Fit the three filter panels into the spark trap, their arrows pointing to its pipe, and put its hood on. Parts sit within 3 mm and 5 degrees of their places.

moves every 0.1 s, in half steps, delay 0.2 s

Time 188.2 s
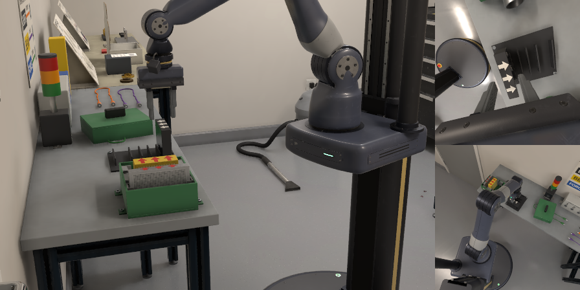C518 R464597593500600500403500477044e533494613

R502536500
R502532502
R502524502
R502512502
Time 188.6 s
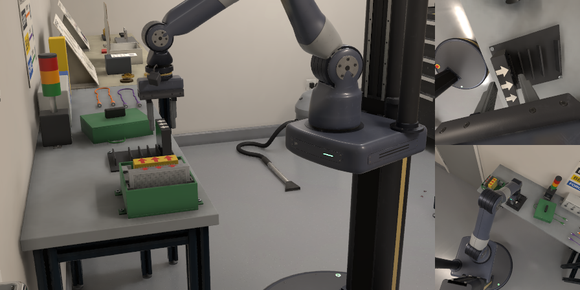C518 R464605592501600500403500477044e530496612

R502504500
hold
R500498500500500500460
R500498502500500500460
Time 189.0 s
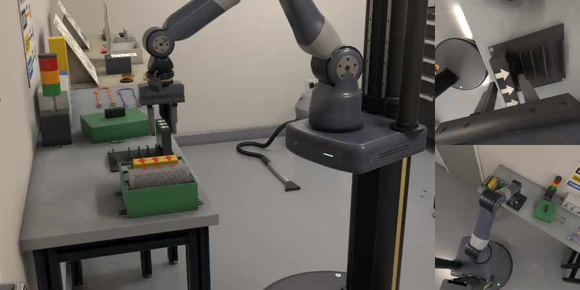C518 R464607592500600500403500477044e529497611

R500498502500500500460
hold
hold
hold
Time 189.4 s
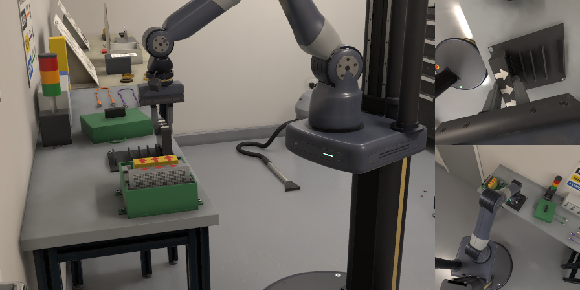C518 R464607593501600500403501477024e529498611

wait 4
R502498500
hold
hold
hold
R502472500
R502444500
R502416500500502500500
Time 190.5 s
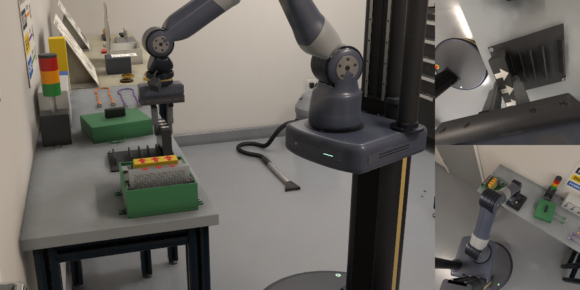C518 R464607592501600500403501477024e529498611

R501404496500506500500
R501408482500516500500
R501428469500526500500
R500462462500532500500
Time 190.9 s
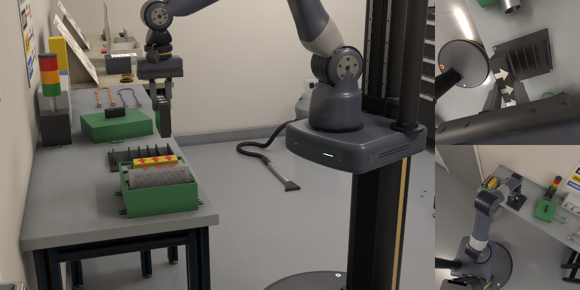C518 R464588591500600500402500480024e536493613

R499486458500536500500
R499498458500538498500
R499500458498538500500
R499500458498538500500
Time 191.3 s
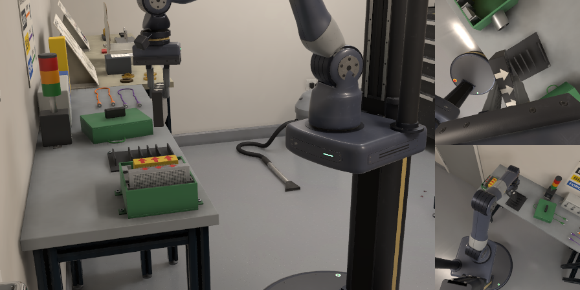C518 R464581582500600500400500506024e538492611

R499496458500536500500
R499498458500536500500
R499500458500536500500
R499498460498536500500
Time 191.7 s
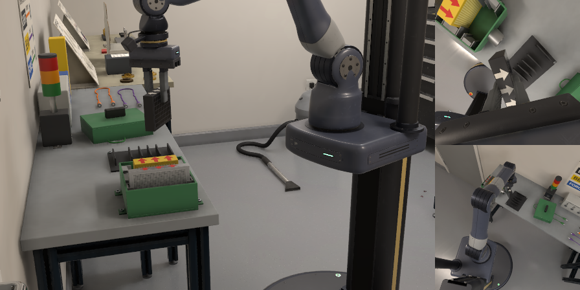C518 R463581573501600500406501534024e536494606

R501498457498538500500
R501498457500538500500
R501498457500536500500
R499498458500536500500
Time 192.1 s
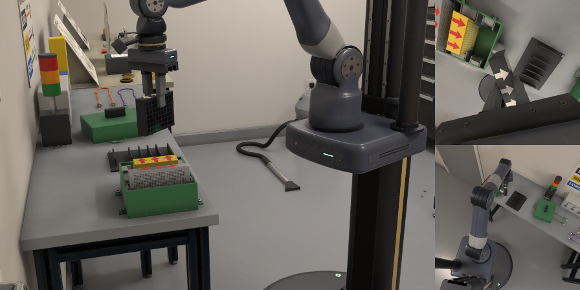C518 R463581563501600500420501559024e534496602

R499496458500538502500
R499498460500538502500
R499498460498536500500
R499498458498536500500
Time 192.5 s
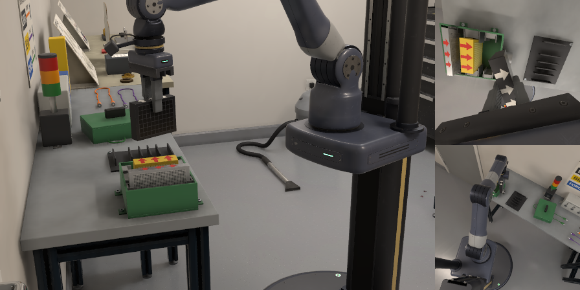C518 R463581553500600500440500580024e532499597

R501500457500536500500
R501514459500536500500
R500530464498534500500
R500542478498522500500
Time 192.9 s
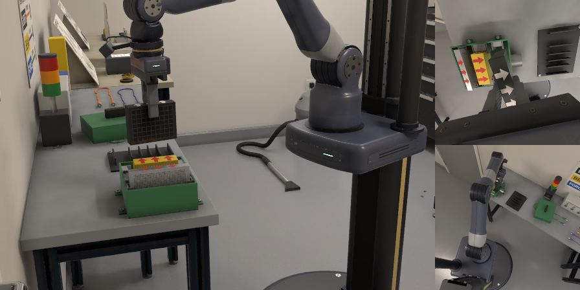C518 R463582544500600500464500593024e530503592

R501542492
R502526500
R500506502500500500500
hold
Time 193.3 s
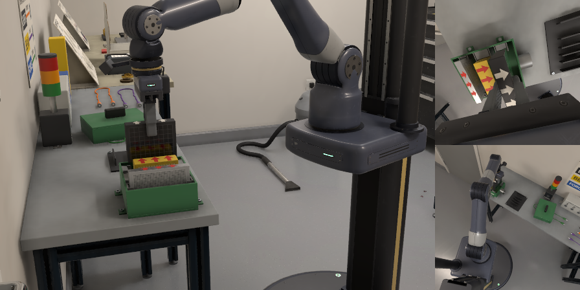C518 R463591539501600500477500597024e528507588

hold
R503506504
R503514506
R503518504
R502520502
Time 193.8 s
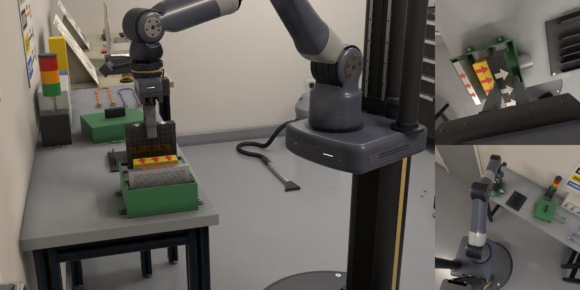C518 R463592539501600500477500597024e527508587

R502526502
R500534502
R500538502
R500538502
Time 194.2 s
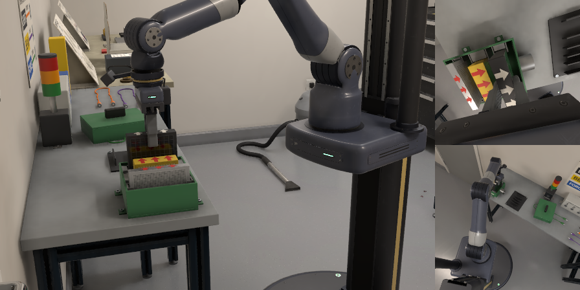C518 R463597539501600500477500597024e527509587

R502534502
R502526502
R502512502
hold
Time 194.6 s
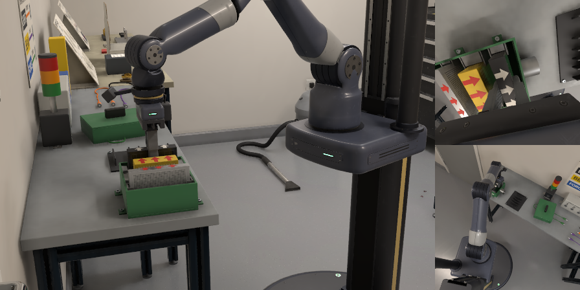C518 R463606539501600500477500597024e524512585

hold
R500502502500500500510
hold
hold
hold
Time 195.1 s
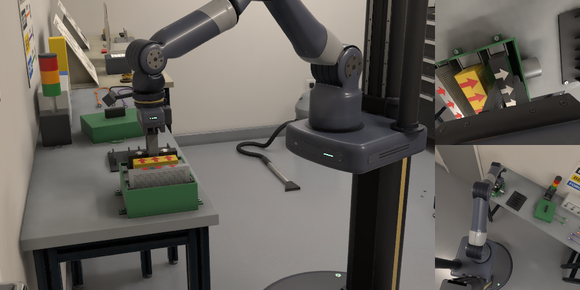C518 R463607539501600500477500597024e524512585

R502484502
R502460502
R497440517
R487432543500498500500
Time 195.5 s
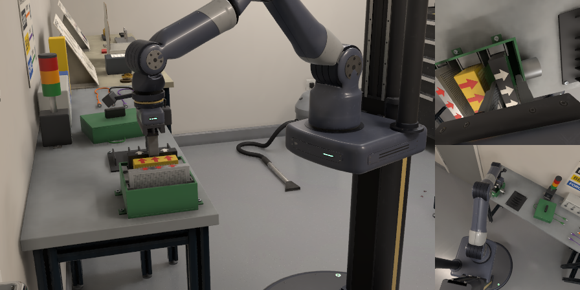C518 R463607539501600500477500597034e524512585

R477446569500496500506
R472474590500496500500
R468494601500494500500
R466498603500494500500
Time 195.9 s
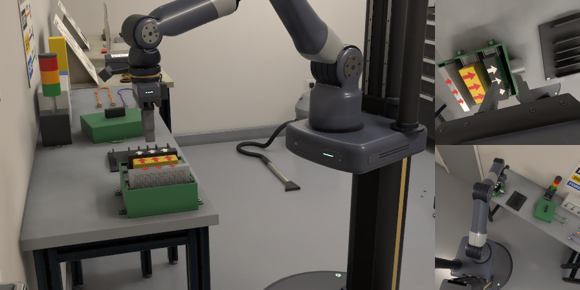C518 R460594548500600500475500597036e526507591

R466498603502494500500
R467500605502496500500
R466500603500496500500
R466500601500494502500
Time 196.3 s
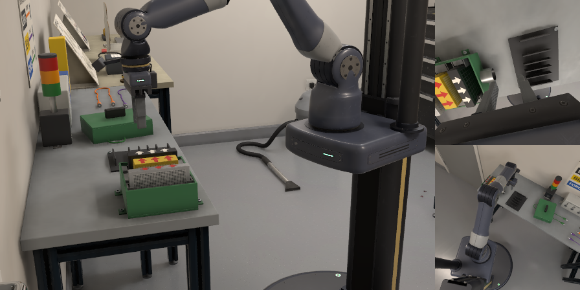C518 R452593569501600500471500596040e524504602

R466500603500494502500
R468500603502494500500
R467500605502494500500
R466500603500496500500
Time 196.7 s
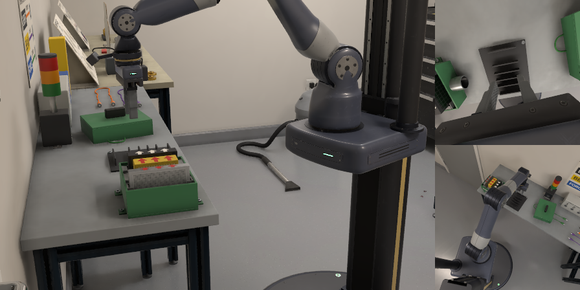C518 R444594592500600499467501594040e520504611

R468498601500496500500
R468500601500494500500
R466500601500494502500
R466500603502496502500
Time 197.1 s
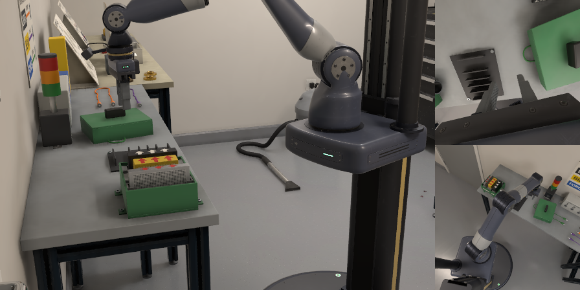C518 R436594615501600500463501593040e515507621

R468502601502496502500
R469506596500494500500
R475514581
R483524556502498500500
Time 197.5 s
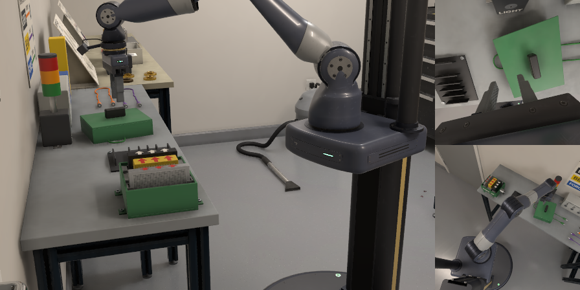C518 R428594637500600500460500592040e510514631

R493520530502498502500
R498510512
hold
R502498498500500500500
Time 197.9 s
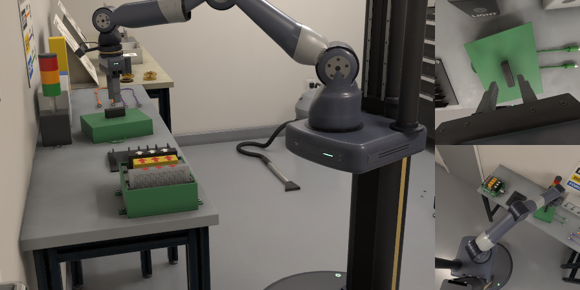C518 R424599650500600500457500590040e505521638

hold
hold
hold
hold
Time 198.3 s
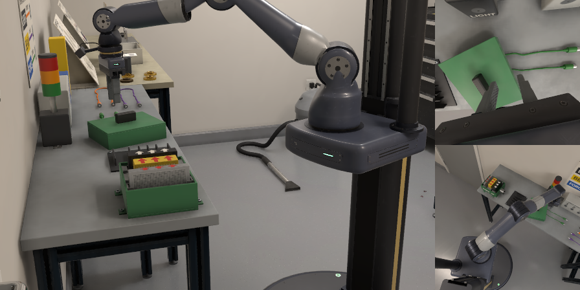C518 R423599650500600500457500590040e505521638

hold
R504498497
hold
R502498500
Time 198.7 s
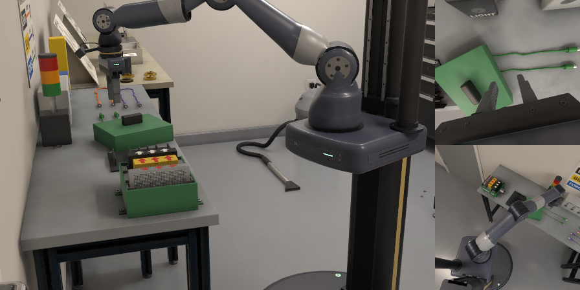C518 R424599650500600500457500590040e505521638

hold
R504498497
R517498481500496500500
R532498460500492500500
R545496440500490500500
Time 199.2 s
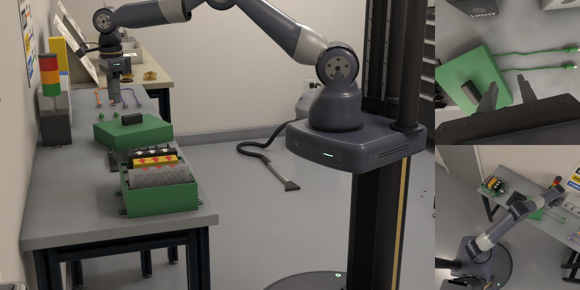C518 R424599650500600500457500590040e505521638

R553498428500486500500
R552502433500486500500
R543510444498490500500
R525528469498494500500
